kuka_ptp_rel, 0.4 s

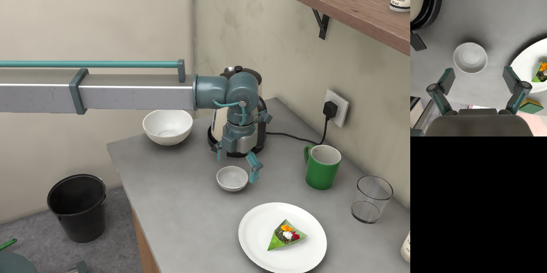R joints 32 92 226 233 0 -92 -49, 831 -482 71, 0 0 -100, 31 -95 0, 96. Torso joints 679. Base. Camera 444 -1078 732, 35 71 -62, 90 -45 0

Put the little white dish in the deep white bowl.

PTP_REL {A1 -0.51, A2 -0.04, A3 -3.1, A4 -3.2, A5 0.00, A6 0.05, A7 0.51}
